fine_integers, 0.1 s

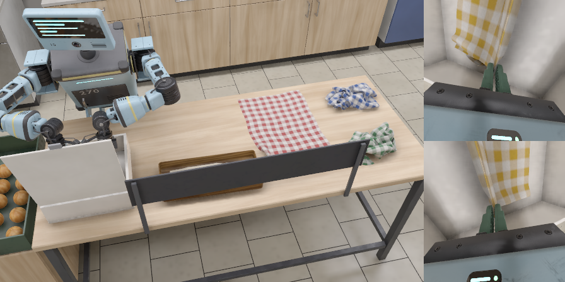R 553 -161 79, 34 1 -94, 94 1 34, 5. L 551 34 78, 34 0 -94, -94 -1 -34, 7. Base. Camera 1777 297 1386, -69 11 -71, 19 98 -3
55305,-16129,7921,20299,20462,3664,474,55108,3430,7808,-20422,20279,-3507,669,0,0,0

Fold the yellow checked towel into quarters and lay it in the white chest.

54008,-16261,6305,20474,20471,3520,634,53934,3476,6232,-20447,20316,-3363,607,-10,25,1
